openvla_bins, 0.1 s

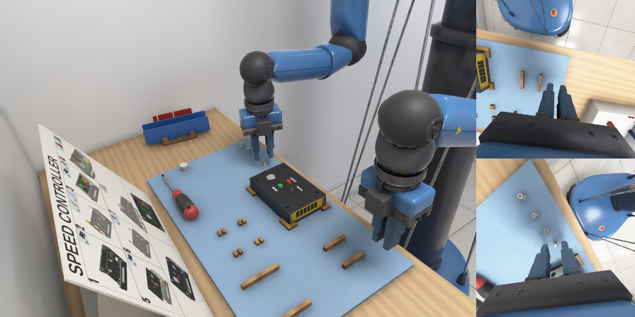R 63 -15 909, 10 81 58, 98 -17 7, 24. L 245 130 593, 10 81 57, 51 45 -73, 12. Camera 566, -10 -81 -57

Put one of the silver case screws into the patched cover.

128 131 130 128 128 128 66 128 128 128 128 128 128 32
